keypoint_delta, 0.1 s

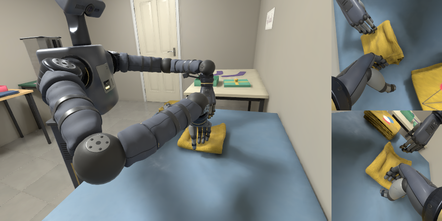R 88 389 570, -6 100 -7, 31 8 95, 33, tips 15 23 124, 21 71 125, 4 72 125, -13 69 121, -28 71 109. L 163 354 799, 3 91 41, 14 -41 90, 63, tips 15 -4 125, 21 -82 126, 4 -83 125, -13 -83 122, -28 -81 110. Base. Camera 432, -3 38 92, 100 8 0

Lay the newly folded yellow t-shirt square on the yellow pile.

R511490491504502515496497508t500501500i500499500r500499500l501499500 L504487501477511481496494509t500491500i500508500m500510500r500510500l500507500 B500500500
